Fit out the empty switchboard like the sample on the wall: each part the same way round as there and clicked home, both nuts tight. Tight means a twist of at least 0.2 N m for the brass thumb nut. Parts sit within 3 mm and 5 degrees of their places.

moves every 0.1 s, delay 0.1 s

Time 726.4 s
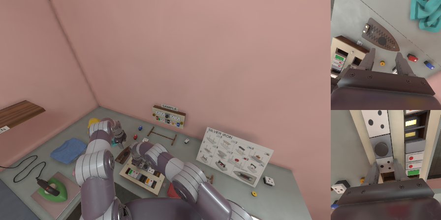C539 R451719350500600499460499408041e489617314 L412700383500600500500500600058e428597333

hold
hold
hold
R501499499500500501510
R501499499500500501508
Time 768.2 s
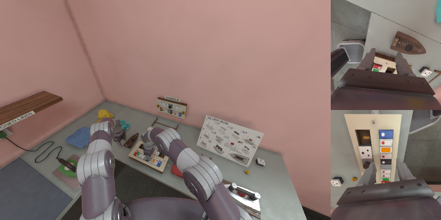C539 R470700359500600500482500402057e502595318 L411700386500600500525500597058e428599334

hold
hold
B501499500
B507496496
B518491489
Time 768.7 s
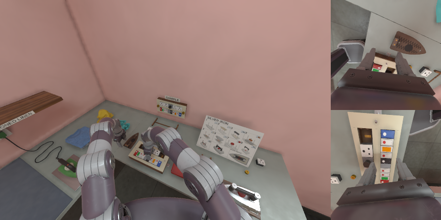C539 R470699359500600500483500402057e502595318 L411700386500600500525500597058e428599333

B530484482
B540478476
B548474471
B553471468
B554470467
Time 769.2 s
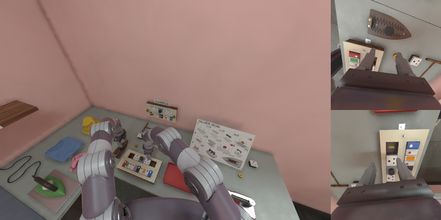C539 R471700359500600500482500402057e500595316 L411700386500600500525500597058e426599330

B550472468
B546475471
B539479476
B529484483
B515491490
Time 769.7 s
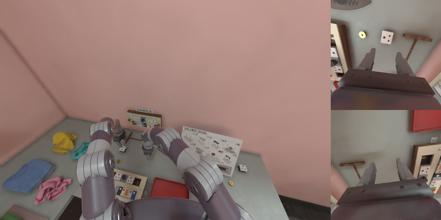C539 R470700358500600500482500402057e500595315 L410700385500600500525500597058e426599330

hold
hold
hold
hold
hold
